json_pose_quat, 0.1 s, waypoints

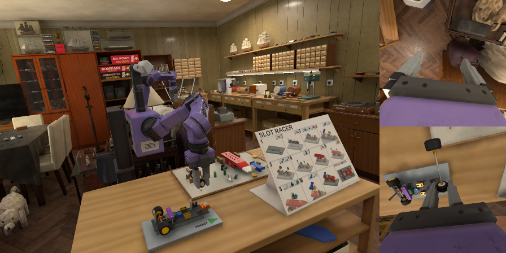R 107 -734 119, 0 1 -100, 100 -3 0, 26. L 418 403 288, 0 0 -100, 0 100 0, 94. Base. Camera -164 -1340 492, 36 90 -24, 91 -39 -9
{"right": {"position": [0.107, -0.734, 0.119], "rotation": [0.004, -0.717, -0.697, -0.004], "gripper": 0.026}, "left": {"position": [0.418, 0.403, 0.288], "rotation": [0.000, 0.000, -1.000, 0.000], "gripper": 0.094}, "base": [0.000, 0.000, 0.000]}

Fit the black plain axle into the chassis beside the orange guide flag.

{"right": {"position": [0.086, -0.773, 0.122], "rotation": [0.001, -0.717, -0.697, -0.003], "gripper": 0.025}, "left": {"position": [0.417, 0.404, 0.288]}, "base": [0.001, 0.000, 0.001]}
